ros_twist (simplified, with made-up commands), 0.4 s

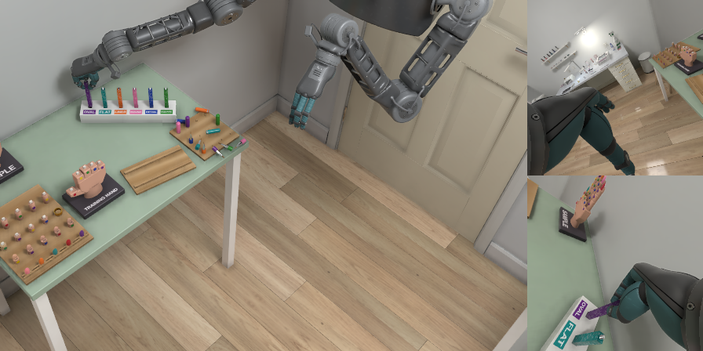R 530 -726 890, -15 -19 -97, 59 -81 7, 0, tips 16 36 124, 16 58 126, 7 45 63, -10 43 55. L 460 -3 1138, 0 0 -100, -100 0 0, 96, tips 15 12 123, 21 -106 124, 4 -106 125, -13 -107 122. Base. Camera 1614 468 2301, -58 -29 -76, -51 85 7

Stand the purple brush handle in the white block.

right_twist: {linear: {x: 0.000, y: 0.000, z: -0.026}, angular: {x: 0.00, y: 0.00, z: 0.00}}
right_gripper: {position: 0.000}
right_thumb: {thumb_x: 0.000, thumb_y: 0.000, thumb_z: 0.000}
right_index: {index_x: 0.000, index_y: 0.000, index_z: 0.000}
right_middle: {middle_x: 0.000, middle_y: 0.000, middle_z: 0.000}
right_ring: {ring_x: 0.000, ring_y: 0.000, ring_z: 0.000}
left_twist: {linear: {x: 0.000, y: 0.000, z: 0.000}, angular: {x: 0.00, y: 0.00, z: 0.00}}
left_gripper: {position: 0.096}
left_thumb: {thumb_x: 0.000, thumb_y: 0.000, thumb_z: 0.000}
left_index: {index_x: 0.000, index_y: 0.000, index_z: 0.000}
left_middle: {middle_x: 0.000, middle_y: 0.000, middle_z: 0.000}
left_ring: {ring_x: 0.000, ring_y: 0.000, ring_z: 0.000}
cmd_vel: {linear: {x: 0.000, y: 0.000}, angular: {z: 0.000}}
